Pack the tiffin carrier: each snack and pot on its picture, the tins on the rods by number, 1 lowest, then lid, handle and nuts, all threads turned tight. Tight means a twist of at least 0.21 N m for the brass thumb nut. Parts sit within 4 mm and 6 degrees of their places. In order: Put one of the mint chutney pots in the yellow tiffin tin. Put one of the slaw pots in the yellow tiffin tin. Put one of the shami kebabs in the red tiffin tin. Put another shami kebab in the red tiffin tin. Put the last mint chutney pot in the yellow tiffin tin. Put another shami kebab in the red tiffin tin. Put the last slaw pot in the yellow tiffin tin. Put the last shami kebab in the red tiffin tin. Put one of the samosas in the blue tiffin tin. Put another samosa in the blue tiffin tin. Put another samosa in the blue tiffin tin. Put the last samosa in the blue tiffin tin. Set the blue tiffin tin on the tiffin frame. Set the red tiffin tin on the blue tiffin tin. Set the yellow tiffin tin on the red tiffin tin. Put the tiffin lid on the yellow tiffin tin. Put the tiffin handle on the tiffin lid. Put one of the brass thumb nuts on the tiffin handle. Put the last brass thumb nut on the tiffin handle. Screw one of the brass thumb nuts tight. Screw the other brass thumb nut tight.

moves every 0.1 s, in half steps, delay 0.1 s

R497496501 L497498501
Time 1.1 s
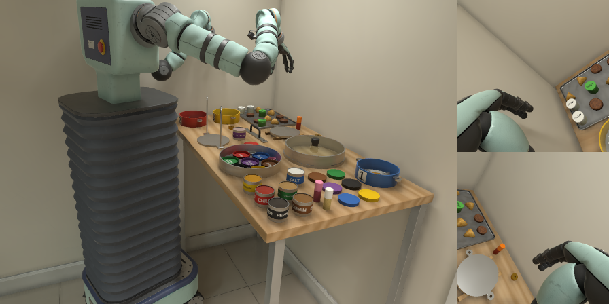C523 R549555579500600500576500565081t513490603i518589604m503590605e519539496 L489557670500600500424500435081t513510603i518411604m503411605e428565628

Le495500511
Le490502524
L496496500e486504529
hold
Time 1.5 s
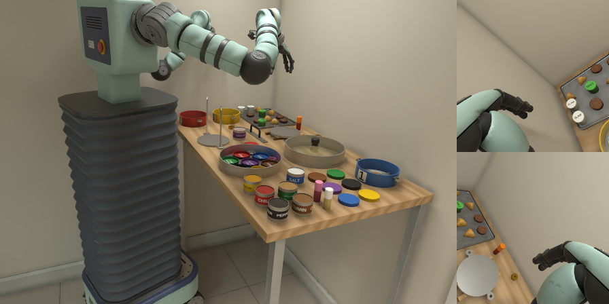C523 R549554579500600500576500565081t513490603i518589604m503590605e519539496 L489557670499600500424500435081t513510603i518411604m503411605e427565630

R496496500
hold
hold
B500500499
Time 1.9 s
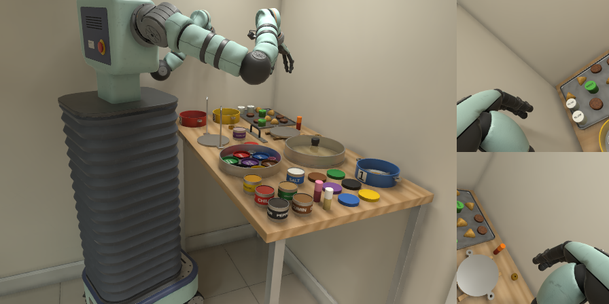C523 R549554579500600500576500565081t513490603i518589604m503590605e519539496 L489557670499600500424500435081t513510603i518411604m503411605e426566632

B498497492
B495491480
B492485465
B488480452
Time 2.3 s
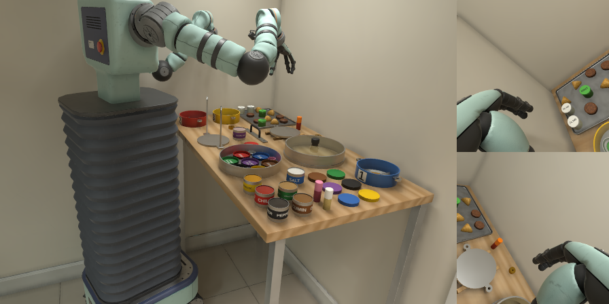C523 R550554571500600499579501562081t513490603i518589604m503590605e517539491 L494558665500600500421500438081t513510603i518411604m503411605e428566629

B485476442
B483473435
B482472430
B482472429
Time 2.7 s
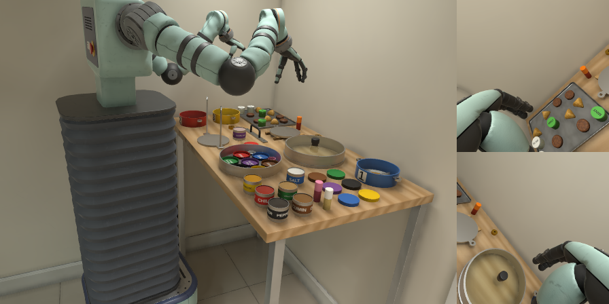C523 R551555530500600500589500546081t513490603i518589604m503590605e505539461 L513557632499600501411500454081t513510603i518411604m503411605e441566613

B482472431
B484474437
B486478445
B489482455
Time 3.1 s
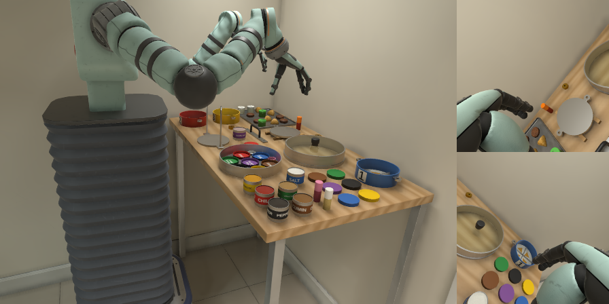C523 R543554488500600500596500527081t513490603i518589604m503590605e483539429 L526557595500600501404500473081t513510603i518411604m503411605e452566590

B492487469
B496493484
hold
hold
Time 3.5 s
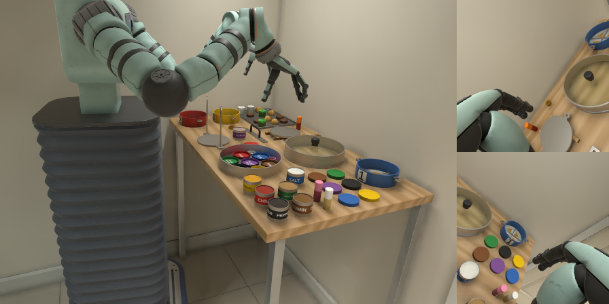C523 R537554471500600500598500519081t513490603i518589604m503590605e471539416 L529557580500600501402500481081t513510603i518411604m503411605e456566579

hold
hold
hold
R495498497 L495496497
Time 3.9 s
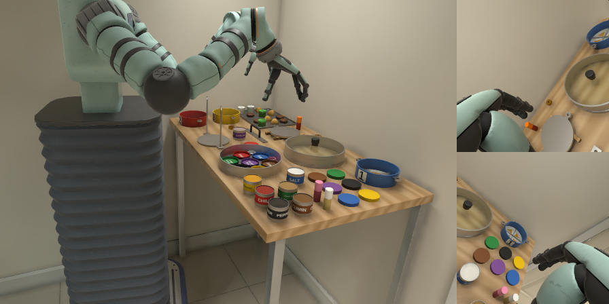C523 R538554473500600500598500519081t513490603i518589604m503590605e471539415 L530557581500600500402500481081t513510603i518411604m503411605e456566579

R497508501e502476485 L497508501e504512535
R500526504e501460472 L500526504e509528569
R499538506e500470474 L500542507e510538582
R500540504e501482479 L499544506e512534583
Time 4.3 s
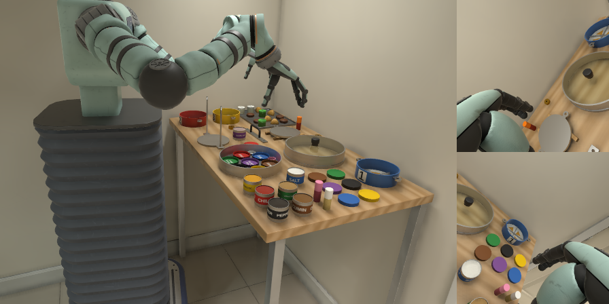C523 R537559472500600500598500519081t513490603i518589604m503590605e470535412 L530562581500600501402500481081t513510603i518411604m503411605e456569586

R499534502e501488487 L498536503e515522585
R496520500e502488489 L496520500e516512564
Re499482494 Le510502530
R496494500
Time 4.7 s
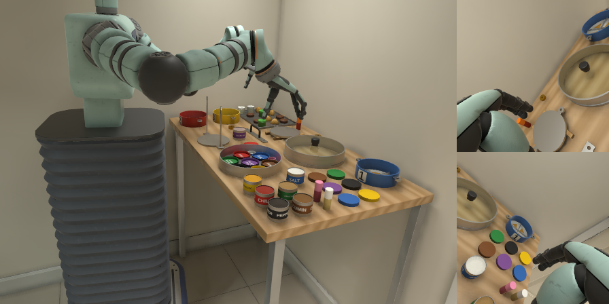C523 R538567472500600500598500519081t513490603i518589604m503590605e470532408 L530570581500600501402500481081t513510603i518411604m503411605e459575603

R496494500
hold
hold
hold
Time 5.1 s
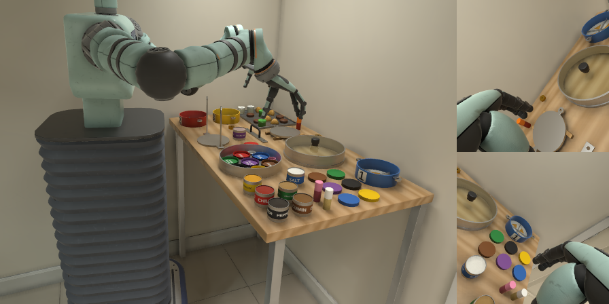C523 R537566472500600500598500519081t513490603i518589604m503590605e470530408 L530569581500600501402500481081t513510603i518411604m503411605e459574604

Li499500500m500507500
Li497500500m500525495
Li496500500m501545478
Li496500500m502544461
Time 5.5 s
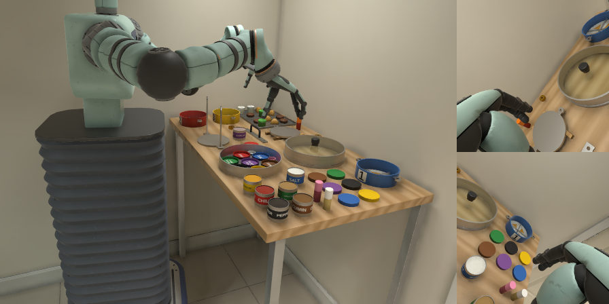C523 R537566472500600500598500519081t513490603i518589604m503590605e470530408 L530569581500600501402500481079t513510603i516411604m504427603e459574604

Li498500500m500527464
Lm500508481
Lm501502492
hold
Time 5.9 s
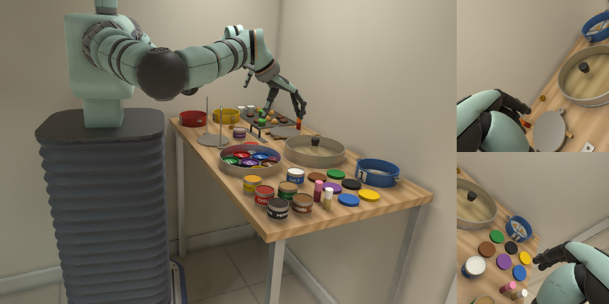C523 R537566472500600500598500519081t513490603i518589604m503590605e470530408 L530569581500600501402500481061t513511603i513411604m504463566e459574604

L497498505t500497501i499503501
L499508516498504499500t500492501i499509501
L504522531498508499500t500489501i500512501
L509540553498512499500t500488500i500511500
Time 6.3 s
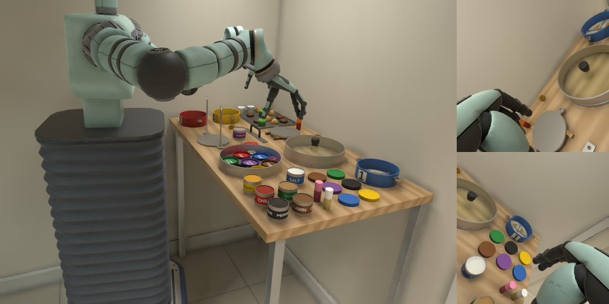C523 R537566472500600500598500519081t513490603i518589604m503590605e470530408 L530571583500600500401500483052t513505605i513418605m505464563e458575606

L514556572496516500500t500489500i500510500
L516564581494518499500t500495500i500505500
L516564581494518499500t500498500i500501500
L516564581496518500500t500488500i500510500m500500498
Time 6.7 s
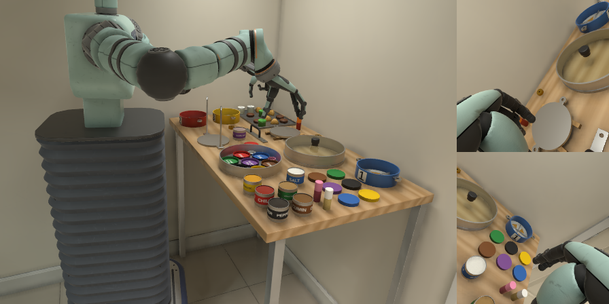C523 R537566472500600500598500519081t513490603i518589604m503590605e470530408 L534584598500600497400499495036t513494605i513428605m505464563e451576618

L516566581497518498500t500498500i500502500m500500499
L516566581497518498500t500493500i500509500
L516564581496518500500t500502500i500497500
L517560574496518500500t500502500
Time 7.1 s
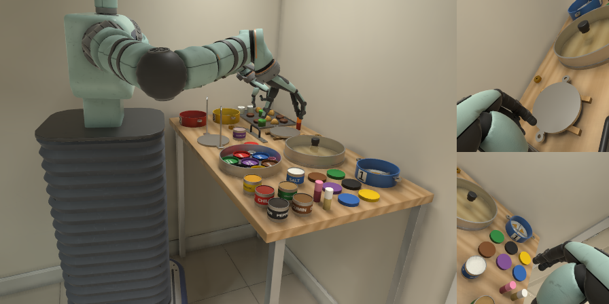C523 R537566472500600500598500519081t513490603i518589604m503590605e470530408 L538599616499600494400499509027t513489605i513435605m505464562e445576625

L515554566497516498500
L510540549498510499500
L504522528500506500500
L500508512500504500500
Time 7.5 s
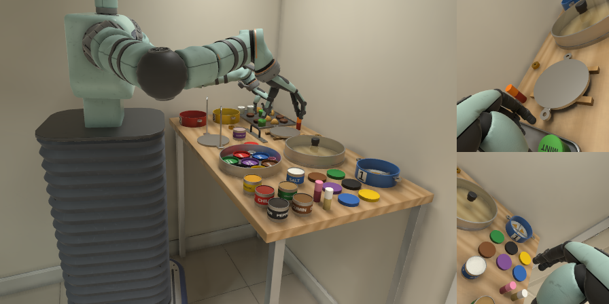C523 R537566473500600500598500519081t513490603i518589604m503590605e470530408 L541610629498600491402500519031t513491605i513431605m505464562e447573627

hold
hold
hold
hold
hold
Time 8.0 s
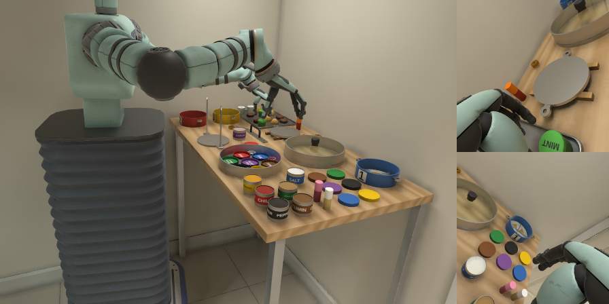C523 R537566472500600500598500519081t513490603i518589604m503590605e470530408 L541611630498600491402500520031t513491605i513431605m505464562e448572627

L497496501
L496494500
hold
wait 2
Le506506487
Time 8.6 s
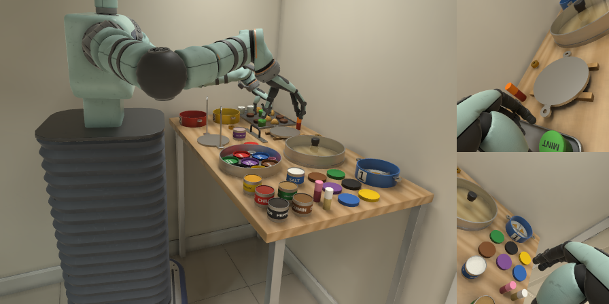C523 R537566472500600500598500519081t513490603i518589604m503590605e470530408 L541611630498600491402500520031t513491605i513431605m505464562e448572628

Le510512473
Le513514468
Le511510471
hold
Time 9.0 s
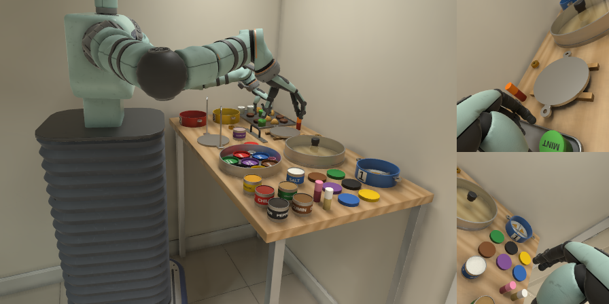C523 R537566472500600500598500519081t513490603i518589604m503590605e470530408 L541611630498600491402500521031t513491605i513431605m505464562e449575623

hold
hold
L499506502
L499518502
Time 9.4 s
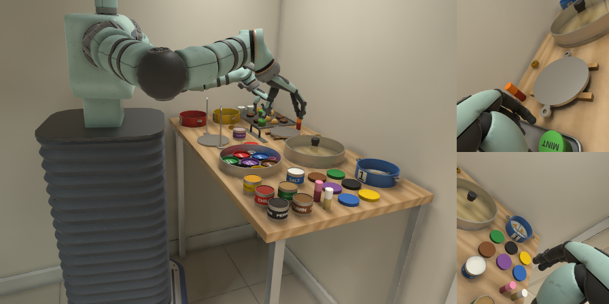C523 R537566472500600500598500519081t513490603i518589604m503590605e470530408 L541611630498600491402500520031t513491605i513431605m505464562e450575621

L499526502
L499530502
L497524501
L497516501
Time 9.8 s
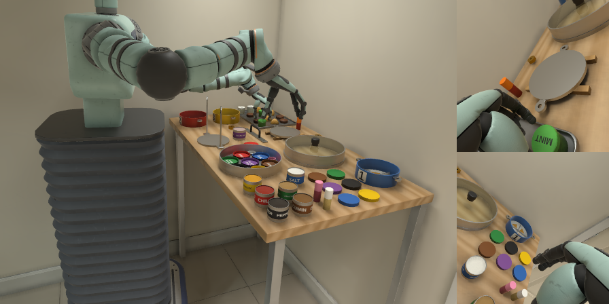C523 R537566472500600500598500519081t513490603i518589604m503590605e470530408 L541616630498600491402500521031t513491605i513431605m505464562e450576621

hold
L498498499
hold
hold
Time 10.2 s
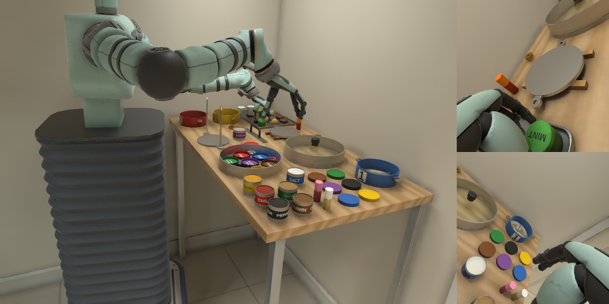C523 R537566472500600500598500519081t513490603i518589604m503590605e470530408 L541619630498600491402500520031t513491605i513431605m505464562e450576620

Lt500497500i500502500
Lt500495500i500505500
Lt500495500
Lt500496500i500505500
Lt500496500i500505500
Lt500496500i500505500
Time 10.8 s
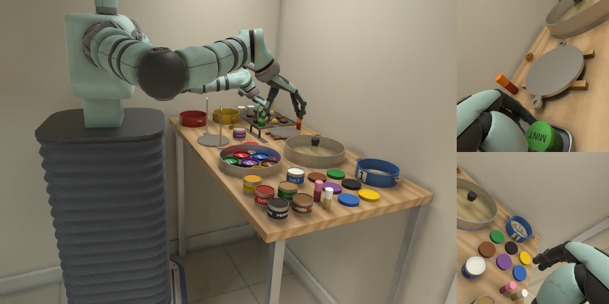C523 R537566472500600500598500519081t513490603i518589604m503590605e470530408 L541619630498600491402500520023t513486605i513436605m505464562e450576620

Lt499500500i500501500
Lt500496499i501504499
L497496501t500495499i500506499m500500498
L497482501t501493499m500500497
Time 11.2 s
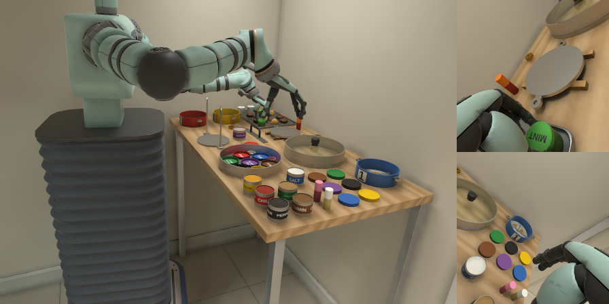C523 R537566472500600500598500519081t513490603i518589604m503590605e470530408 L541619630498600491402500520021t513485605i513438605m505464562e450576620

L492466502500498500500i500506499
L473450509500496500500m500500497
L454438516500494500500
L438434523500490500500t500494499m500500498
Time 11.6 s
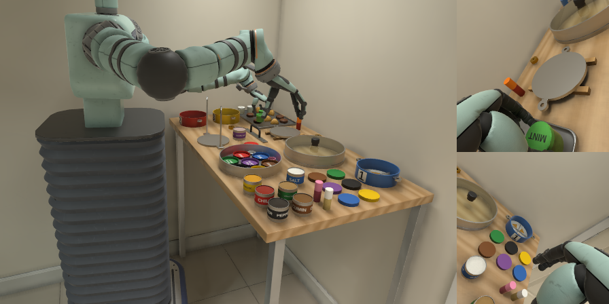C523 R537566472500600500598500519081t513490603i518589604m503590605e470530408 L539613631498600491402500519021t513484604i512439605m505464559e447577622

L426440527500488500500
L417458531500486500500e440524521
L413480533499486502500t500495499m500499499e433526517
L409496535499486502500e425526514
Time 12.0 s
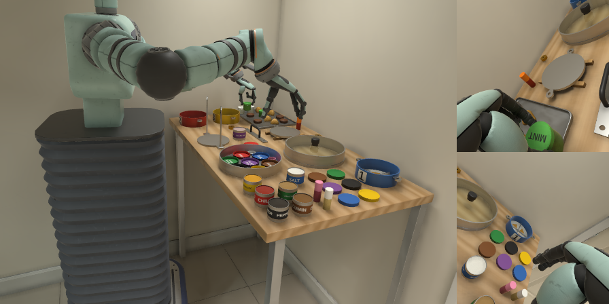C523 R537566472500600500598500519081t513490603i518589604m503590605e470530408 L521600637500600492400501508020t513484604i512439605m506464557e435582627

L408508534500486500500
L414518531500486500500
L424522528499486502500
L445522520
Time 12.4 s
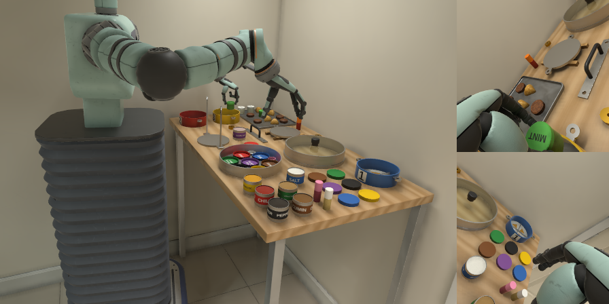C523 R537566472500600500598500519081t513490603i518589604m503590605e470530408 L503603644501600492400501497021t513485604i512439605m505463556e417588629

L468518510499496502500
L485510505
hold
hold
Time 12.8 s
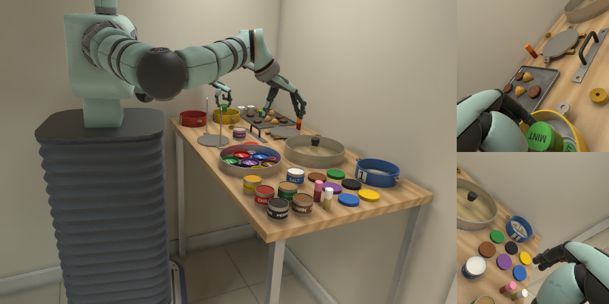C523 R537566472500600500598500519081t513490603i518589604m503590605e470530408 L497607647501600491400500494021t513485604i512439605m505463556e409590629

hold
L498512499
L499530497
L499540497e499514476
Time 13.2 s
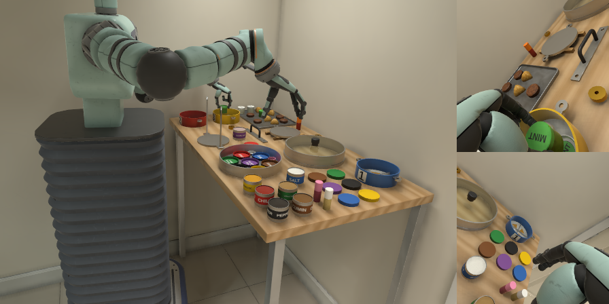C523 R537566472500600500598500519081t513490603i518589604m503590605e470530408 L497609646500600491400500494021t513485604i512439605m505463556e409590628

L499544497
L498534499
L498520499
L497508501
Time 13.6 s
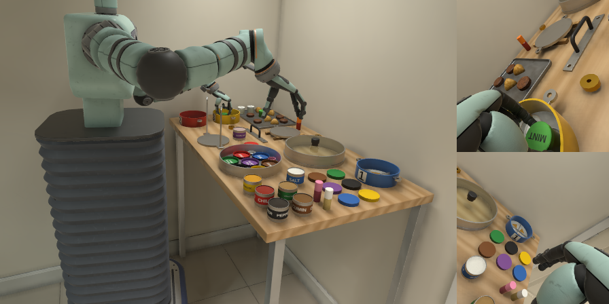C523 R537566472500600500598500519081t513490603i518589604m503590605e470530408 L497617646500600491400500495021t513485604i512439605m505463556e408592624

hold
hold
hold
Lt500497500i501503500
Lt500499500i500501500
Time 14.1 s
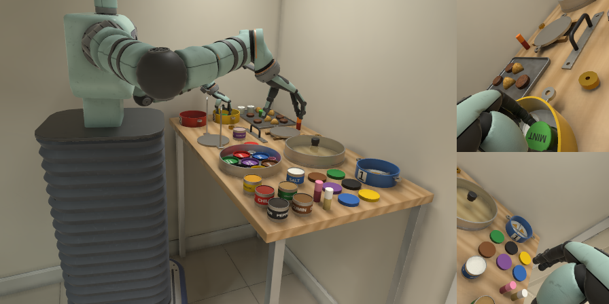C523 R537566472500600500598500519081t513490603i518589604m503590605e470530408 L497619646500600491400500495021t513485604i512439605m505463556e408593623

Lt500501500i500499500
Lt500502500i500498500
Lt500503500i500498500
Lt500503500i500497500
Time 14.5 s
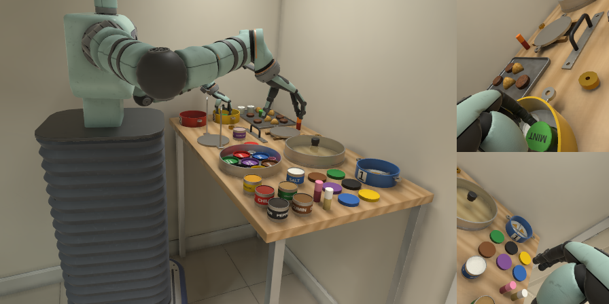C523 R537566472500600500598500519081t513490603i518589604m503590605e470530408 L497619646500600491400500495024t513486604i512437605m505463556e408593623

Lt500502500
Li500497500m500500503
Lm500501504
Lm500500505
L500488500
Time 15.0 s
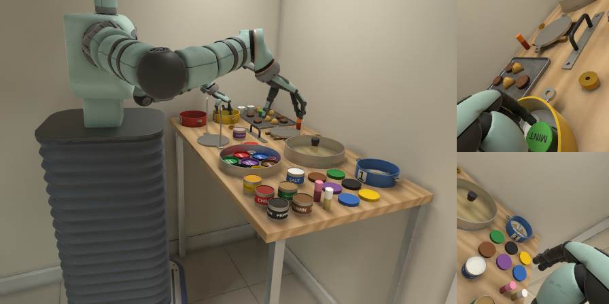C523 R537566472500600500598500519081t513490603i518589604m503590605e470530408 L497619646500600491400500495027t513488604i512433605m505463559e408593623

L500472500m500500502
L501458506503496499500
L504450512503490499500m500500501
L511454524502482501500
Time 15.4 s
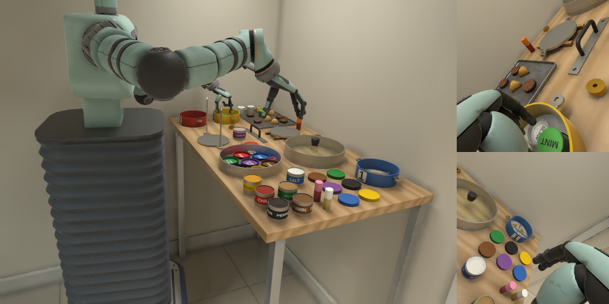C523 R537566472500600500598500519081t513490603i518589604m503590605e470530408 L497612647501600492400500492028t513489604i512433605m505463562e409592625

L522464537504472500500
L528472546506466501500
L529476549508464503500e545492500
L527482550508462503500
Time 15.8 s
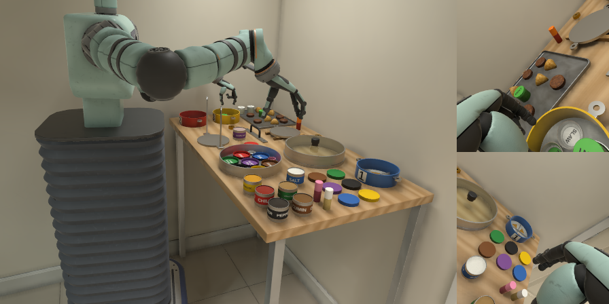C523 R537566472500600500598500519081t513490603i518589604m503590605e470530408 L503605656501600496404499471028t513489604i512433605m505463562e415589628

L529490549508462503500
L529494549508462503500
L529498551508462503500
L529508551508464503500
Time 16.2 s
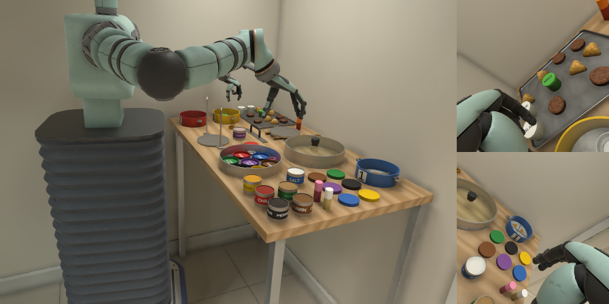C523 R537566472500600500598500519081t513490603i518589604m503590605e470530408 L509603667499600501417500444028t513489604i512433605m505463562e425586628

L529518549507464504500
L530522547507464504500
L528524546507464504500
L522520537505470503500
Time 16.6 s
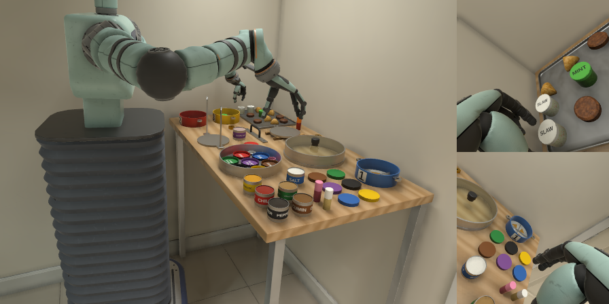C523 R537566472500600500598500519081t513490603i518589604m503590605e470530408 L516608678495600504435500424028t513489604i512433605m505463562e436580629

L515514526503480502500
L507506516502490501500
L501500506502496501500
hold
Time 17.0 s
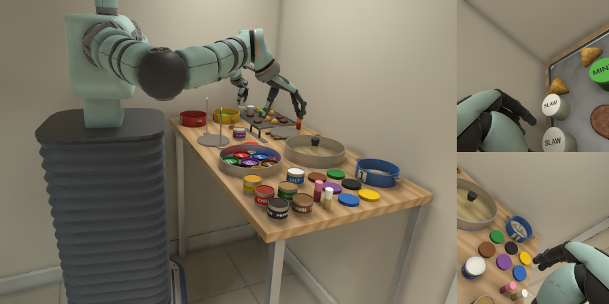C523 R537566472500600500598500519081t513490603i518589604m503590605e470530408 L519611684492600505446500416028t513489604i512433605m505463562e443575629

hold
hold
L497516501t500502500i501498500
L497534501499502497500
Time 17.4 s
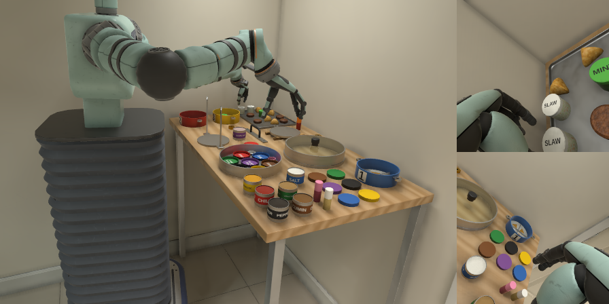C523 R537566472500600500598500519081t513490603i518589604m503590605e470530408 L519611684492600505446500416028t513489604i512433605m505463562e443575629

L497534501t500502500i500498500
L497526501
L498512499
L497502498
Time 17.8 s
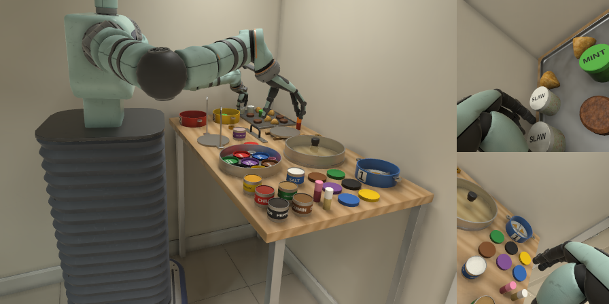C523 R537566473500600500598500519081t513490603i518589604m503590605e470530408 L519619684493600505446500416031t513490604i513431605m505463562e442576629

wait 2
Lt500497500i500503500
Lt500494500i500505500
Li500505500
Lt500495500i500505500
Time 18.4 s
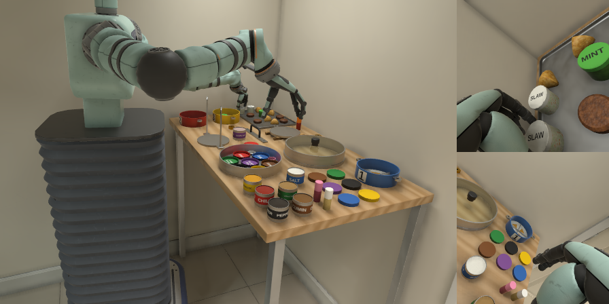C523 R537566472500600500598500519081t513490603i518589604m503590605e470530408 L519619684493600505446500416028t513488604i513433605m505463562e442576629

Lt500496500i500505500
Lt500496500i500505500
Lt500498500i500503500
Lt500495499i501505499m500500498
L497494501m500500497
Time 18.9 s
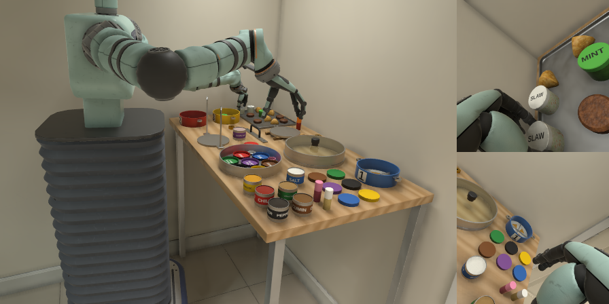C523 R537566472500600500598500519081t513490603i518589604m503590605e470530408 L519619684493600505446500416022t513485605i512437606m505463562e442576629

L497480501t500493499i501507499
L495464497m500500497
L485450483
L470438469m500500497
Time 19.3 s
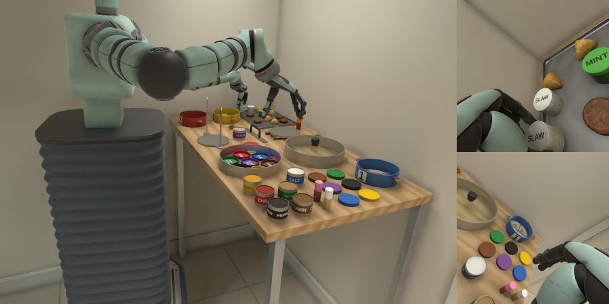C523 R537566473500600500598500519081t513490603i518589604m503590605e470530408 L519615684493600505445501416021t513484604i513438605m506463559e442576629

L452436456
L441442444
L433466437499498502500e463544460
L430490435e457546456
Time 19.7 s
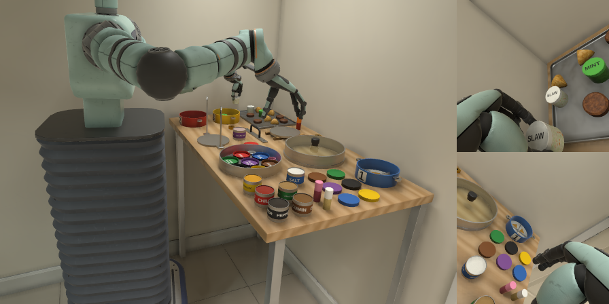C523 R537566472500600500598500519081t513490603i518589604m503590605e470530408 L511604676494600505445501416021t513484604i513438605m506463556e436584624

L432510436e453544451
L438522440e452538453
L456522458
L473520476
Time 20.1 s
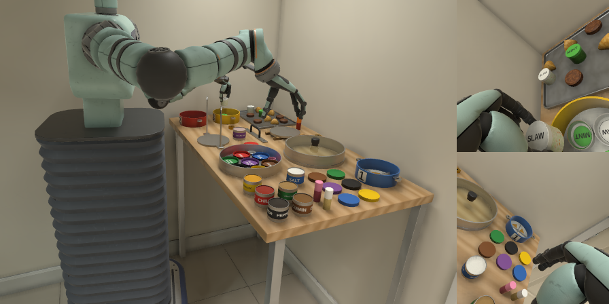C523 R537566472500600500598500519081t513490603i518589604m503590605e470530408 L496604660494600505446501416021t513484604i513438605m506463556e424594614

L486512489
hold
L498498499499500502500
hold
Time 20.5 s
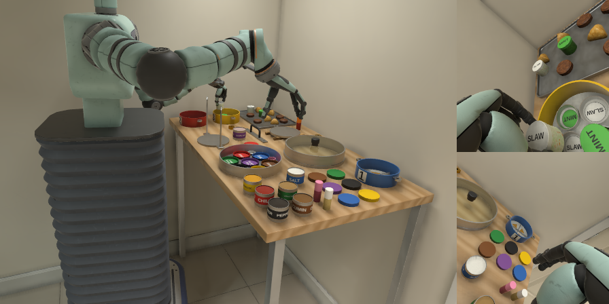C523 R537566472500600500598500519081t513490603i518589604m503590605e470530408 L492607657493600505446500416021t513484604i513438605m506463556e421596611

hold
L498514499t501494499i500506499
L498532499
L497542501498502499500
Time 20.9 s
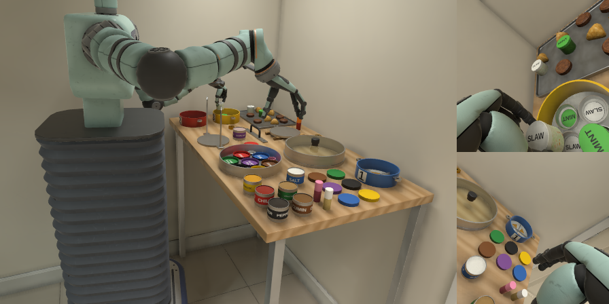C523 R537566472500600500598500519081t513490603i518589604m503590605e470530408 L492608657492600505446500416021t513484604i513438605m506463556e420596611

L497544501
L498536499
L497522501
L499508502
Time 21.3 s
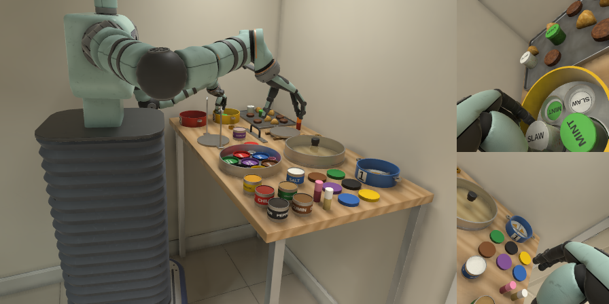C523 R537566472500600500598500519081t513490603i518589604m503590605e470530408 L492618657493600504445499416021t513484604i512438605m506463556e416597611

hold
hold
hold
Lt500497500i500503500
Lt499500500i500501500
